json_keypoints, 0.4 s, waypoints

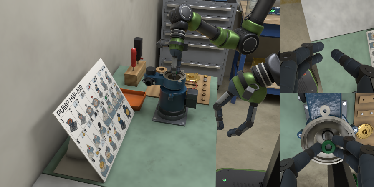R 513 -19 210, -2 -1 -100, -17 -99 2, 16, tips 0 -17 145, 12 16 147, -12 16 146. L 399 457 293, 34 25 -91, 87 -45 20, 13, tips 0 15 145, 12 -14 147, -12 -15 147. Base. Camera 590 1042 740, 5 -85 -52, -100 -7 2
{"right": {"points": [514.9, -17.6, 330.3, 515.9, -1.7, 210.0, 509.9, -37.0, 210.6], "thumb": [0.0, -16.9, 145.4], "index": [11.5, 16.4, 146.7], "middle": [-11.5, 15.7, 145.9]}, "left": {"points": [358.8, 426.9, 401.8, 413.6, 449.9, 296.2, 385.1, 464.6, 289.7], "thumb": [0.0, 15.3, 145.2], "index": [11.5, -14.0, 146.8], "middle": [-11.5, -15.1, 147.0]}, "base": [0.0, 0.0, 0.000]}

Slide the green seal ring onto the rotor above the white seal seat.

{"right": {"points": [514.8, -17.3, 317.0, 514.6, -8.7, 196.9, 511.1, -29.2, 197.2], "thumb": [0.0, -13.6, 144.3], "index": [11.5, 13.5, 145.8], "middle": [-11.5, 13.1, 145.4]}, "left": {"points": [358.6, 426.7, 401.7, 413.3, 449.9, 296.2, 385.1, 464.5, 289.8], "thumb": [0.0, 14.6, 144.4], "index": [11.5, -14.2, 146.9], "middle": [-11.5, -15.5, 146.9]}, "base": [0.0, 0.1, 0.000]}
